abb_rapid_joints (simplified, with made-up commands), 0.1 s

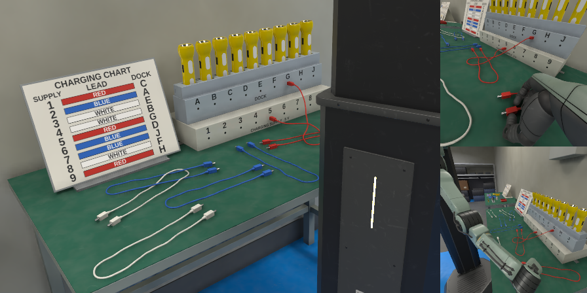R joints -19 46 34 40 -97 -75, 560 307 -2, -41 -8 -91, -19 98 0, 12, tips 23 34 129, 23 78 130, 8 53 90, -14 48 79. Torso joints 632. Base. Camera -892 -285 599, 67 62 -40, 66 -75 -7
MoveAbsJ [-18.7,46.4,33.7,40.2,-97.0,-74.8], v10, fine, tool0;
g_MoveTo 12.2;
Set_thumb [23.0,33.8,128.6];
Set_index [23.3,77.7,130.3];
Set_middle [8.0,52.6,89.6];
Set_ring [-13.7,48.4,79.3];
Set_torso [632.0];
Set_base [0.0,0.0,0.0];

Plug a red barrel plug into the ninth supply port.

MoveAbsJ [-18.7,46.5,33.3,40.3,-96.8,-74.9], v20, fine, tool0;
g_MoveTo 7.9;
Set_thumb [21.9,36.0,128.7];
Set_index [23.2,73.6,130.3];
Set_middle [8.0,52.7,89.0];
Set_ring [-13.7,48.5,78.6];
